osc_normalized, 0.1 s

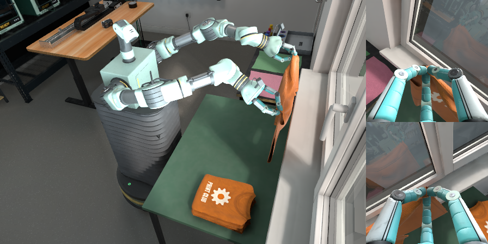R 801 -198 419, 88 -20 -44, -47 -54 -70, 2, tips 0 -10 144, 7 3 144, -8 4 144. L 798 222 419, 82 35 -45, 57 -42 71, 0, tips 0 9 144, 6 -5 144, -4 -5 143. Base. Camera 842 -1000 1094, -35 64 -68, 91 40 -9

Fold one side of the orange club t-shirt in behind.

[-0.035, -0.001, -0.033, -0.002, 0.008, 0.001, 0.88, 0.000, 0.000, 0.000, 0.000, 0.000, 0.000, 0.000, 0.000, 0.000, -0.038, -0.001, -0.035, -0.004, 0.013, 0.000, 0.86, 0.000, 0.000, 0.000, 0.000, 0.000, 0.000, 0.000, 0.000, 0.000, 0.000, 0.000, 0.000]
